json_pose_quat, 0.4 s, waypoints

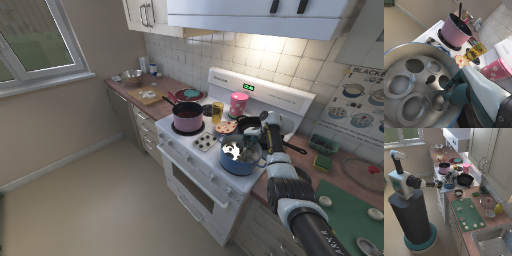R 658 -274 997, 0 0 -100, 77 64 0, 0, tips 15 37 125, 16 55 125, 7 45 65, -10 42 58, -21 41 52. Base. Head 2 38. Camera 80 -1 1564, 79 3 -62, 3 -100 0
{"arm": {"position": [0.658, -0.274, 0.997], "rotation": [0.000, 0.423, 0.906, 0.002], "gripper": 0.000, "thumb": [0.015, 0.037, 0.125], "index": [0.016, 0.055, 0.125], "middle": [0.007, 0.045, 0.065], "ring": [-0.010, 0.042, 0.058], "little": [-0.021, 0.041, 0.052]}, "base": [0.000, 0.000, 0.000], "head": [0.034, 0.664]}

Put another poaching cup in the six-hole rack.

{"arm": {"position": [0.657, -0.275, 0.997], "rotation": [0.002, 0.427, 0.904, 0.001], "gripper": 0.005, "thumb": [0.015, 0.031, 0.125], "index": [0.015, 0.062, 0.125], "middle": [0.007, 0.042, 0.070], "ring": [-0.010, 0.041, 0.064], "little": [-0.021, 0.040, 0.058]}, "base": [0.000, 0.000, 0.001], "head": [0.044, 0.657]}
